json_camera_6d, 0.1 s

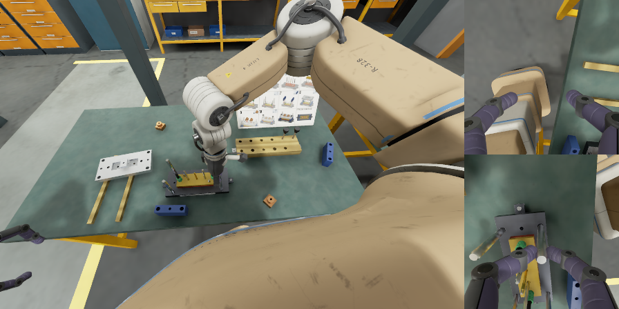R -45 76 541, 0 56 83, -6 83 -56, 8, tips 0 -13 145, 0 12 146. L -492 251 384, 0 56 83, -25 -80 54, 58, tips 0 38 145, 0 -37 146. Base. Head -24 56. Camera 631, 0 -56 -83
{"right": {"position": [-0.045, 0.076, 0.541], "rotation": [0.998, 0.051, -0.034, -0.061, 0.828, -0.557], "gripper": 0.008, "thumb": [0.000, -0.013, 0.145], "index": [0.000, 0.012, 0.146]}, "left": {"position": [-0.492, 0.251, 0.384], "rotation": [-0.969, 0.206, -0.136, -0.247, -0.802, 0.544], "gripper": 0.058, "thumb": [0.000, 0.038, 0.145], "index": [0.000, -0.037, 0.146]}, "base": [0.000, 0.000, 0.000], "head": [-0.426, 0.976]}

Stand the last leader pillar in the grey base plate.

{"right": {"position": [-0.045, 0.079, 0.545], "rotation": [0.998, 0.051, -0.033, -0.061, 0.829, -0.556], "gripper": 0.000, "thumb": [0.000, -0.002, 0.140], "index": [0.000, -0.006, 0.139]}, "left": {"position": [-0.492, 0.251, 0.384], "rotation": [-0.969, 0.206, -0.136, -0.247, -0.802, 0.544], "gripper": 0.058, "thumb": [0.000, 0.038, 0.146], "index": [0.000, -0.037, 0.147]}, "base": [0.000, 0.000, 0.000], "head": [-0.426, 0.976]}
